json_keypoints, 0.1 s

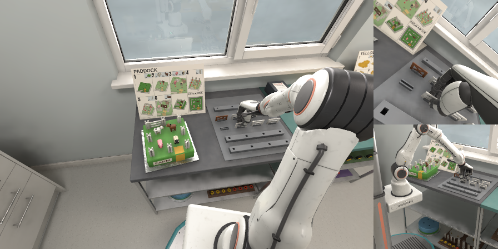R 667 -63 47, 0 0 -100, 96 29 0, 2, tips 22 53 177, 34 76 179, 9 76 178, -14 57 94, -30 55 84. Base. Camera 19 167 744, 64 9 -76, 14 -99 0
{"arm": {"points": [667.0, -62.8, 167.4, 656.7, -66.4, 47.4, 677.4, -60.1, 47.4], "thumb": [21.6, 53.1, 176.6], "index": [34.0, 75.7, 178.5], "middle": [9.4, 76.3, 178.2], "ring": [-13.9, 56.9, 93.8], "little": [-30.1, 55.2, 84.5]}, "base": [0.0, 0.0, 0.000]}

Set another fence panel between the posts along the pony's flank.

{"arm": {"points": [667.0, -62.8, 168.3, 657.6, -66.2, 48.3, 676.7, -60.4, 48.3], "thumb": [21.6, 54.0, 176.6], "index": [34.0, 73.1, 178.2], "middle": [8.4, 75.4, 178.2], "ring": [-13.9, 56.7, 93.6], "little": [-30.5, 56.0, 83.8]}, "base": [-0.1, -0.1, 0.000]}
